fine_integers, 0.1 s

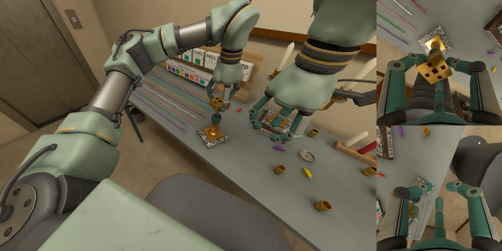R 368 -54 267, 5 -1 -100, -87 49 -5, 33, tips 0 -25 146, 21 12 146, -21 13 146. L 508 92 205, 4 -3 -100, 77 -64 5, 51, tips 0 25 145, 33 -19 146, -34 -19 146. Base. Camera 99 35 495, 61 30 -73, 44 -90 0
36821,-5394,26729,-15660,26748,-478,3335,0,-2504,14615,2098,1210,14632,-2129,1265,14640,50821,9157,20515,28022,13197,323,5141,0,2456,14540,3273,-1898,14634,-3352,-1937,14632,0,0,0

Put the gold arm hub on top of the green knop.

36810,-5392,26736,-15655,26746,-477,3366,0,-2527,14622,2135,1218,14644,-2157,1290,14652,50787,9116,20233,28030,13209,313,3631,0,2304,14448,1255,-1485,14031,-1332,-1547,14032,3,4,3
